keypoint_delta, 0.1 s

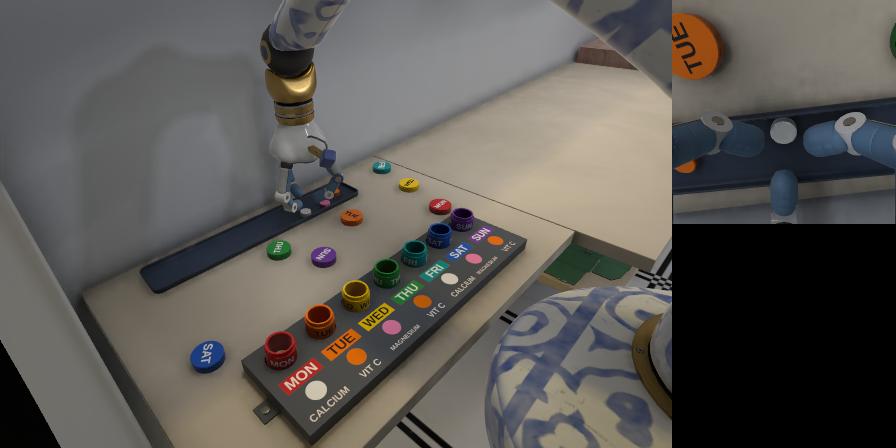R -73 364 615, 0 100 1, -100 0 -6, 28, tips 0 -22 132, 19 11 133, -19 11 132. Base. Camera 395, -3 56 83, 100 5 0

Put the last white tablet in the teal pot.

R500514501t500500500i500500500m500500500 B500500500
